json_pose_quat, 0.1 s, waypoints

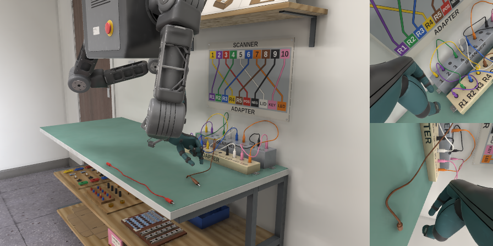R 191 -141 76, -10 -80 -59, 99 -11 -1, 12, tips 15 28 124, 15 66 126, 6 44 74, -10 40 66. L 377 225 225, 0 0 -100, -97 25 0, 12, tips 15 -28 124, 15 -66 125, 6 -43 74, -10 -40 66. Base. Camera -510 -971 444, 60 77 -20, 79 -61 0
{"right": {"position": [0.191, -0.141, 0.076], "rotation": [0.297, 0.665, 0.595, -0.339], "gripper": 0.012, "thumb": [0.015, 0.028, 0.124], "index": [0.015, 0.066, 0.126], "middle": [0.006, 0.044, 0.074], "ring": [-0.010, 0.040, 0.066]}, "left": {"position": [0.377, 0.225, 0.225], "rotation": [0.002, 0.612, -0.791, 0.000], "gripper": 0.012, "thumb": [0.015, -0.028, 0.124], "index": [0.015, -0.066, 0.125], "middle": [0.006, -0.043, 0.074], "ring": [-0.010, -0.040, 0.066]}, "base": [0.000, 0.000, 0.000]}

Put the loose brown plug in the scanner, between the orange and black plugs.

{"right": {"rotation": [0.301, 0.663, 0.595, -0.341], "gripper": 0.013, "thumb": [0.016, 0.027, 0.124], "index": [0.015, 0.065, 0.126], "middle": [0.006, 0.043, 0.075], "ring": [-0.009, 0.040, 0.064]}, "left": {"position": [0.378, 0.224, 0.225], "rotation": [0.007, 0.613, -0.790, 0.003], "ring": [-0.010, -0.041, 0.066]}}
